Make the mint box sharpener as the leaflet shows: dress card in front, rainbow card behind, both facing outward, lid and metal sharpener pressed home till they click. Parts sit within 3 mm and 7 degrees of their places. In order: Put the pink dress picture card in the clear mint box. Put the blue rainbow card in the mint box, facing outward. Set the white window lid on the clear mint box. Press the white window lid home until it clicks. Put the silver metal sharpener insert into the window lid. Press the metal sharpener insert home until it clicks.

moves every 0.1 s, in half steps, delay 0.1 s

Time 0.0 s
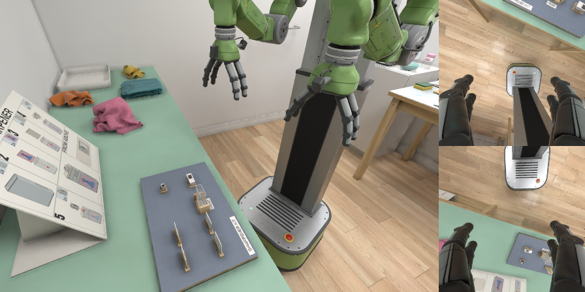C537 R507572419500600500570500428126t518426647i518574647m482574647r482426647e552536476 L564572361500600500430500572126t518574647i518426647m482426647r482574647e622535405

hold
B504497500
L502500502 B512488500
R498500500 B524477500
B534468500
B540463500
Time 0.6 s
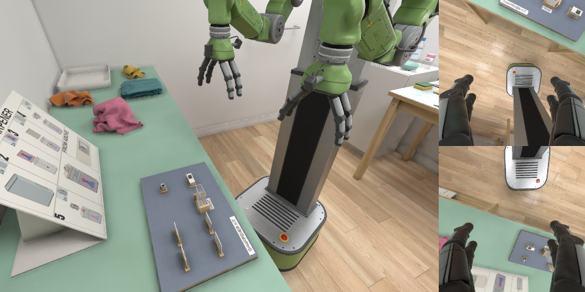C537 R497571419499600500570501428126t518426647i518574647m482574647r482426647e540536475 L554572361499600500430499572126t518574647i518426647m482426647r482574647e610535405

B540462500
L496500498 B535467500
B525476500
B514487500
hold
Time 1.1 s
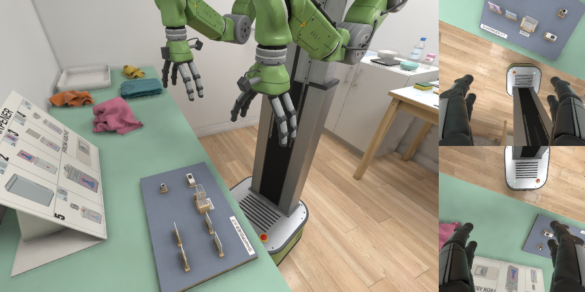C537 R472573419501600500570499428126t518426647i518574647m482574647r482426647e518536476 L529572360501600500430500572126t518574647i518426647m482426647r482574647e589534405

hold
R506498500
hold
hold
hold
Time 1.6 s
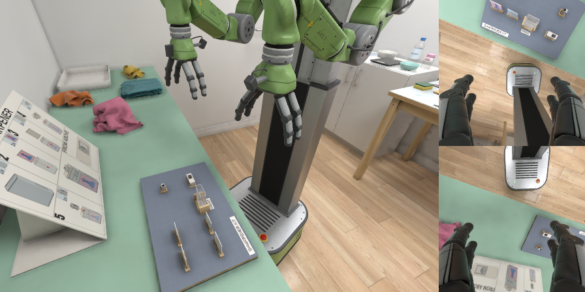C537 R474572419500600500570500428126t518426647i518574647m482574647r482426647e519536475 L531572360500600500430500572126t518574647i518426647m482426647r482574647e589534404

hold
hold
hold
L504498498500496500500t500497500i500504500m500504500r500496500
L496500494500492500500t500491500i500509500m500509500r500491500
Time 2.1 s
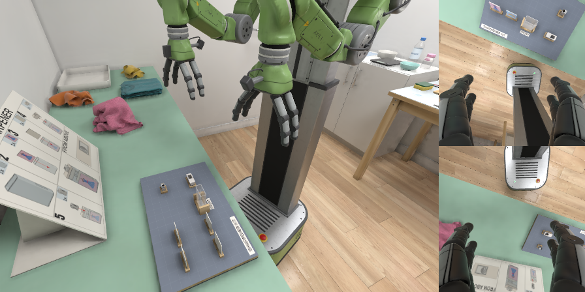C537 R474572419500600500570500428126t518426647i518574647m482574647r482426647e518536475 L531572360500600500430500571126t518573647i518427647m482427647r482573647e588534404

L491502487500484500500t500488500i500512500m500512500r500488500
L487506481500476500500t500489500i500511500m500511500r500489500
L486508477500472500500t500492500i500511500m500511500r500489500
L484512471500472500500t500494500i500511500m500511500r500489500
L483518467500472500500t500495500i500511500m500511500r500489500
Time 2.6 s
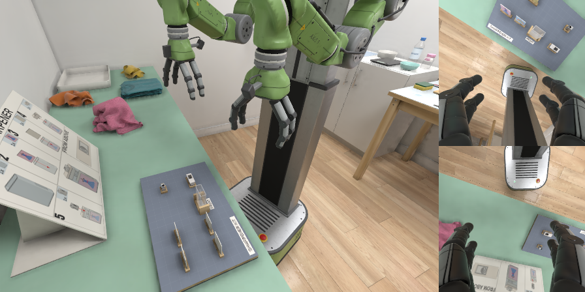C537 R473572419500600500570500428126t518426647i518574647m482574647r482426647e518536475 L527574355500600501416500555097t518558647i518444647m482444647r482556647e583537400

L479522462498472502500t500495500i500511500m500511500r500489500
L475526458498472502500t500493500i500511500m500511500r500489500
L473528456498472500500t500492500i500511500m500511500r500489500e468518469
L474532454498472500500t500491500i500512500m500512500r500488500e470508470
Re500498500 L474534454498472502500t500491500i500512500m500512500r500488500e470512470
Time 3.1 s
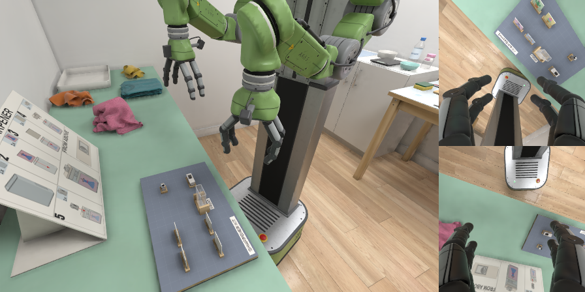C537 R474572419500600500570500428126t518426647i518574647m482574647r482426647e518536475 L521582343501600500405501532071t518547647i518460647m482460647r482540647e575541393

L474536452498470502500t500491500i500512500m500512500r500488500
L472538452500470502500t500492500i500512500m500512500r500488500
L472538452498472502500t500489500i500513500m500513500r500487500
L472540452498472502500t500488500i500513500m500513500r500487500
L474540454498472502500t500488500i500511500m500511500r500489500
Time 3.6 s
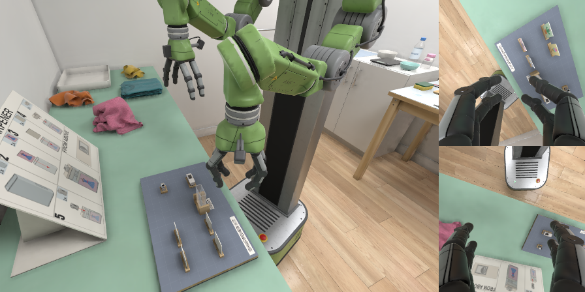C537 R474572419500600500570500428126t518426647i518574647m482574647r482426647e518536475 L513592330501600501400501506037t518532647i518478647m482478647r482522647e566546383

L475540456498472502500t500487500i500506500m500506500r500494500
L477540460498472502500t500487500i500504500m500504500r500496500
L479538462498470502500t500496499i500507498m500507498r500493498
L481538464498470502500t500487494i500522490m500522490r500478490
L482536469498472502500t500496500i500500499m500500499r500500499
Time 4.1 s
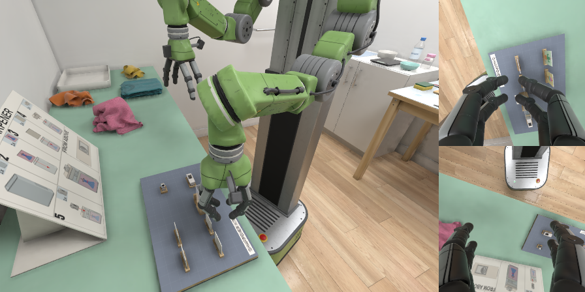C537 R474572419500600500570500428126t518426647i518574647m482574647r482426647e519536475 L506603319501600501402501479009t518517646i518491645m482491645r482509645e559548374

L486534475498474502500t500491498i500508497m500508497r500492497
L487530481498474502500t500505503i500489505m500492503r500508503
L493528487498480502500t500502501
L497524492498488502500
L498520498i500496501
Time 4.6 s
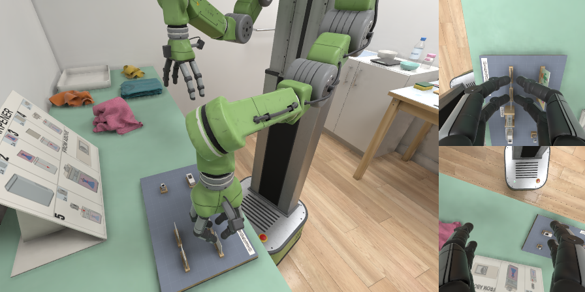C537 R474572419500600500570500428126t518426647i518574647m482574647r482426647e519536475 L503611314500600500408500461010t518514646i518488646m482487646r482513646e556550370

L500514500500498500500
L502510502
L502506500
hold
hold
